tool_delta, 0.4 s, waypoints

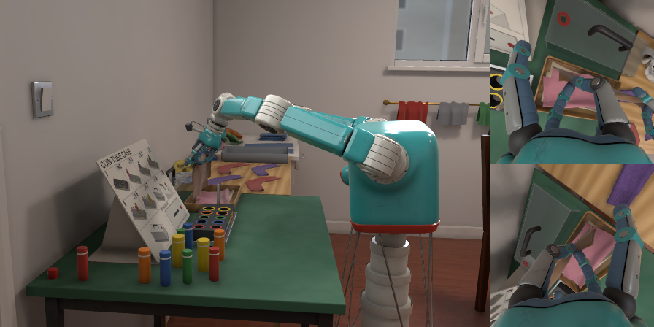R -149 306 1830, -40 92 5, 86 39 -33, 0, tips 0 -1 122, 75 0 122, 0 11 121, -75 0 122. L -160 307 1637, -44 89 14, -78 -45 44, 0, tips 0 9 123, 75 0 122, 0 -3 122, -75 0 122. Base. Camera 481, 0 19 98, 100 -1 0

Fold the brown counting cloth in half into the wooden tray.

R496491519504498500500t500519485i500500500m500473480r500500500 L504500517500500500500t500479485i500500500m500527477r499500500 B500500500
